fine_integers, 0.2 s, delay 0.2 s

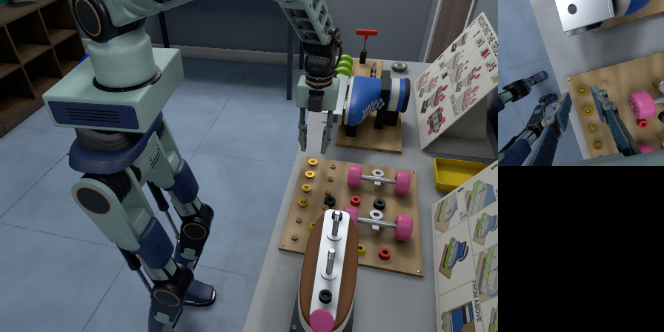R 452 117 69, 0 1 -100, 100 -9 0, 40. Base. Camera 462 -741 684, -17 76 -63, 98 18 -4
45165,11673,6874,-23112,-21221,-54,4039,0,0,0

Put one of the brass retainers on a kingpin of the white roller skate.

45204,11194,3669,-23112,-21215,-52,4039,1,6,0
